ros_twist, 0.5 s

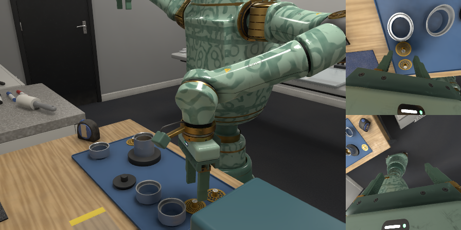R 353 -212 415, 0 0 -100, 0 -100 0, 110. L 409 463 58, 0 0 -100, -13 -99 0, 55. Base. Camera 670 907 426, -39 -84 -37, -91 42 0

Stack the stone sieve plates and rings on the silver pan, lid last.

right_twist: {linear: {x: 0.000, y: 0.000, z: 0.000}, angular: {x: 0.00, y: 0.00, z: 0.00}}
right_gripper: {position: 0.110}
left_twist: {linear: {x: 0.006, y: 0.001, z: -0.065}, angular: {x: 0.00, y: 0.00, z: 0.00}}
left_gripper: {position: 0.028}
cmd_vel: {linear: {x: 0.000, y: 0.000}, angular: {z: 0.000}}
